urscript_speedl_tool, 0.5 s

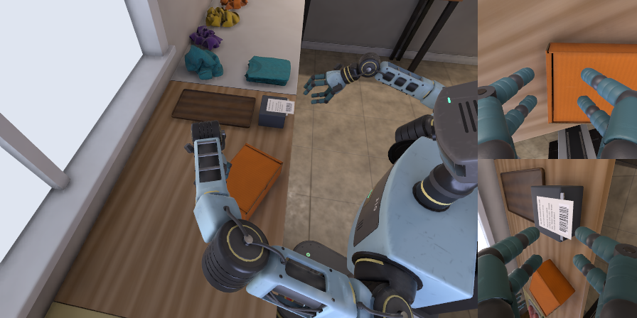R 277 687 793, -72 68 13, 67 74 -12, 38, tips 19 -27 131, 19 27 131, -19 27 131, -19 -27 131. L -82 702 408, 0 100 0, 56 0 83, 50, tips 19 33 131, 19 -33 131, -19 -33 131, -19 33 131. Base. Camera 846, -1 82 57, 100 1 0

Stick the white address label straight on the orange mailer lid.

speedl(in_tool([-0.002, 0.041, 0.159, 0.43, -0.02, 0.00]), a=5) # right
rq_move(212) # right
set_thumb([0.000, 0.016, 0.000]) # right
set_index([0.000, -0.012, 0.000]) # right
set_middle([0.000, -0.016, 0.000]) # right
set_ring([0.000, 0.015, 0.000]) # right
speedl(in_tool([0.000, 0.000, 0.000, 0.00, 0.00, 0.00]), a=5) # left
rq_move(180) # left
set_thumb([0.000, -0.011, -0.001]) # left
set_index([0.000, 0.013, -0.001]) # left
set_middle([0.000, 0.013, -0.001]) # left
set_ring([0.000, -0.013, -0.001]) # left
set_base([0.000, 0.000, 0.000])
